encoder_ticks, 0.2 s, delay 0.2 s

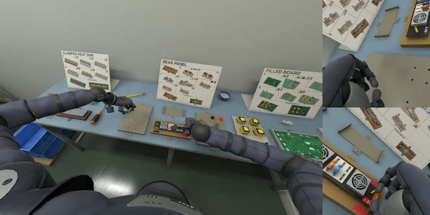R joints 50 35 -80 120 17 -83 78, 463 -67 859, 3 3 -100, 100 7 3, 6, tips 18 32 107, 18 61 108, 6 44 64, -10 42 58, -22 41 52. L joints 68 72 -87 106 88 -38 -15, 501 296 893, 0 0 -100, -72 70 0, 0, tips 18 -37 107, 19 -56 108, 6 -43 74, -10 -40 66, -22 -39 60. Torso joints 719. Base. Camera 127 15 1427, 64 13 -76, 19 -98 0
2614,2448,1143,3415,2247,1098,2936,6,18,32,107,18,61,108,6,44,64,-10,42,58,-22,41,52,2823,2871,1055,3250,3046,1614,1880,0,18,-37,107,19,-56,108,6,-43,74,-10,-40,66,-22,-39,60,719,0,0,2048

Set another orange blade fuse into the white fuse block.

2620,2317,1122,3328,2206,1076,2961,0,18,33,105,19,57,106,6,44,64,-10,42,57,-21,40,53,2824,2871,1055,3251,3045,1614,1882,0,18,-37,107,18,-57,108,6,-43,73,-10,-40,65,-21,-39,59,719,0,0,2048
